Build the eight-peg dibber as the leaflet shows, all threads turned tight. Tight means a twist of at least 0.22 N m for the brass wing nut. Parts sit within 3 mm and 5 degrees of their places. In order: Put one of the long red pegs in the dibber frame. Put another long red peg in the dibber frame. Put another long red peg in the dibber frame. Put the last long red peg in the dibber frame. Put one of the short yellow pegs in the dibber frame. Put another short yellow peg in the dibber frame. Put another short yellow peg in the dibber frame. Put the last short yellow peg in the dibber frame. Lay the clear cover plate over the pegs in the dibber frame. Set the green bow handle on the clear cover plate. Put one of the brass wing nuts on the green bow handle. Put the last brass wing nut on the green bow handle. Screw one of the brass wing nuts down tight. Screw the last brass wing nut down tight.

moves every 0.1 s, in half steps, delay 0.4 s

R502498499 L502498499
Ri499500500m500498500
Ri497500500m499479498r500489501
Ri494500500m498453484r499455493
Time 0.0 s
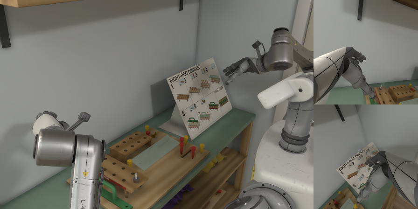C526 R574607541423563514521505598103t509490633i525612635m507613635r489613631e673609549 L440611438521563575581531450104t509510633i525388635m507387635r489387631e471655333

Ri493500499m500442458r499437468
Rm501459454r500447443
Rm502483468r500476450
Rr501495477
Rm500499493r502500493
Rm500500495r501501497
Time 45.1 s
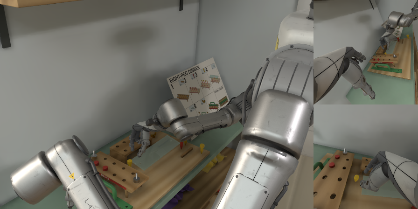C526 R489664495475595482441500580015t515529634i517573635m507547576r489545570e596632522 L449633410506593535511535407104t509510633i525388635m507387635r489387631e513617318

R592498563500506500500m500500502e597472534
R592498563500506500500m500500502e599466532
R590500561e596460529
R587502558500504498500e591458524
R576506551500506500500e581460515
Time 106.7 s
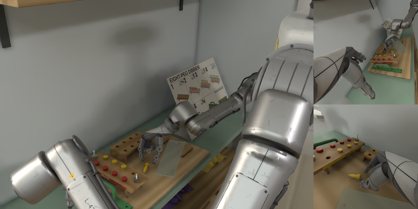C526 R496678499483589458408500538015t515528634i517573635m507547581r489544571e610619543 L449633410506593535511534407104t509510633i525388635m507387635r489387631e513617318

hold
hold
R502498499
hold
hold
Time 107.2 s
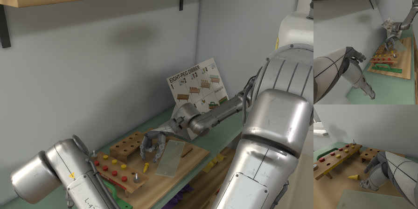C526 R497679501476577442408500539015t515528634i517573635m507547581r489544571e615619543 L449633410506593535511534407104t509510633i525388635m507387635r489387631e513617318

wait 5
R498500491500494502500
R495502485500490502500
R493506478500486500500
R492508473500486500500
R494504480500490500500
R498504489t501502500i500499500
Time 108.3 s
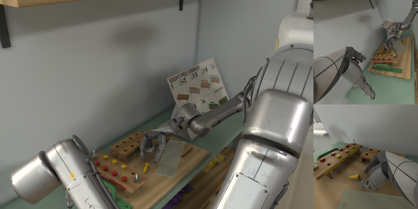C526 R497679499477577441407500536015t515528634i517573635m507547581r489544571e614618543 L449633410506593535511534407104t509510633i525388635m507387635r489387631e513617318

R501502496t501506500i500496500
R503500497
Rt501505500i500496500
Rt501504500i500496500
Rt501504500i500496500
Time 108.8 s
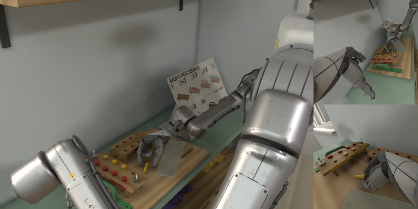C526 R495681495482577439404500529014t515529634i517573635m507547581r489544571e609617544 L449633410506593535511534407104t509510633i525388635m507387635r489387631e513617318

R502496500t500500499i500499500
R502484500t500504499i500496499m500500499
R502470499502500500500t501509497i501491497m500500497r500500497
R499456494506500499500t501512497i502489497m500500496e491480519
R497450489513498497500t501511497r500500497e481478520
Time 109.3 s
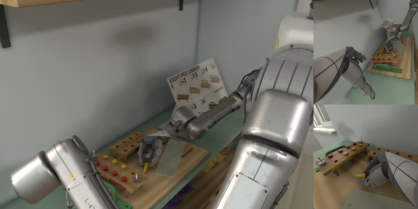C526 R495681494482577439404500529006t516535635i517568636m507547581r489544571e609617544 L449633410506593535511534407104t509510633i525388635m507387635r489387631e513617318

R493456480524496495500t501511497m500500497r500500497e469484511
R491468471532496493500t501511497i501489497m500500497r500500497e456492502
R489472469537496492500t501511497m500500497r500500497e446496495
R489474469537494490500t501511497m500500497r500501497
R489476469537494490500t501511497m500500497r500501497
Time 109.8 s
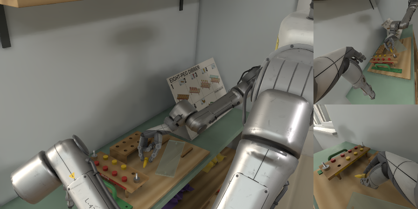C526 R494672493483582445404499528004t516537634i517567635m507547577r489544568e606613548 L449633410506593535511534407104t509510633i525388635m507387635r489387631e513617318

R489476469537496492500t501511497m500500497r500501497
R489478469537496492500t501511497m500500497r500501498
R490478467537494492500t501511497m500500497r500501498
R490478467537494490500t501511497m500501497r500501499
R491478469537496490500t501511497
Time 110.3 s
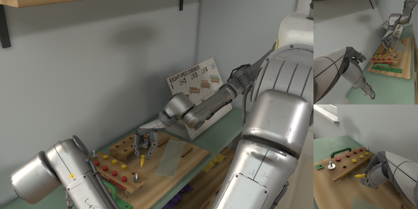C526 R491666486491597475403497524004t516537634i517567636m507548572r489545563e590612545 L449633410506593535511534407104t509510633i525388635m507387635r489387631e513617318

R491478469537496492500t501511497e417486461
R489478469537496492500t501511497e418482458
R489478469539496491500t501511497
R491480469539494491500t501511497
R491482469537494492500t501511496
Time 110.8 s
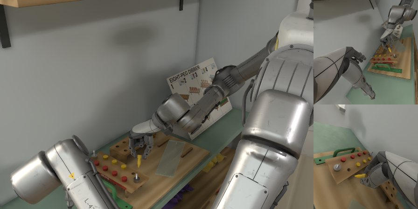C526 R488660479499600510402497518005t516537634i517567636m507549568r489546560e570610536 L449633410506593535511534407104t509510633i525388635m507387635r489387631e513617318

R491482469537496492500t501510496
R491482469537496492500t500510497
R491486471535496492500t500510497
R493504478526496494500t500510497e460488451
R497520485517498496500t500511497e477496466
